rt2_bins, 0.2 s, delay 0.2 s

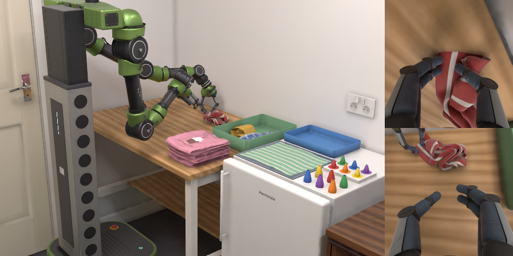R 542 -66 138, 61 9 -79, 10 -99 -3, 30, tips 0 -24 145, 12 23 146, -12 23 147. L 782 91 18, 0 0 -100, 71 -70 0, 23, tips 0 20 145, 12 -20 147, -12 -20 147. Base. Camera -1129 -2220 956, 58 75 -33, 79 -61 0

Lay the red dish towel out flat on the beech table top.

0 128 128 128 128 128 128 195 128 128 128 128 128 128 128 128 128 128 128 127 128 128 128 224 128 124 129 128 132 128 128 131 128 128 128 128
